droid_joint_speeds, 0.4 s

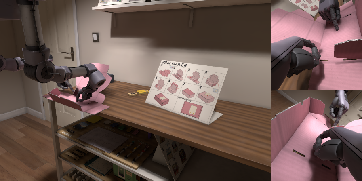R joints 0 -8 86 36 -78 -84, 390 -85 801, 3 13 -99, 21 97 13, 0, tips 33 78 94, 27 111 121, 5 41 64, -11 37 59, -27 36 54. L joints 2 0 91 41 -73 -68, 440 148 835, 7 -12 -99, -46 88 -13, 0, tips 33 -78 94, 27 -112 121, 5 -40 64, -11 -38 58, -27 -36 54. Torso joints 673. Base. Camera -379 -879 1217, 84 47 -29, 49 -87 2

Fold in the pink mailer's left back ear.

[0.00, 0.00, 0.03, -0.01, -0.02, 0.03, 1.00, 0.000, 0.000, 0.000, 0.000, -0.003, -0.001, 0.000, 0.000, 0.000, 0.000, 0.000, 0.000, 0.000, 0.000, 0.000, 0.26, -0.15, -0.44, -0.10, -0.47, -0.76, 1.00, 0.000, 0.000, 0.000, 0.000, 0.002, 0.003, 0.000, 0.000, 0.000, 0.000, 0.000, 0.000, 0.000, 0.000, 0.000, 0.000, 0.000, 0.000, 0.000]
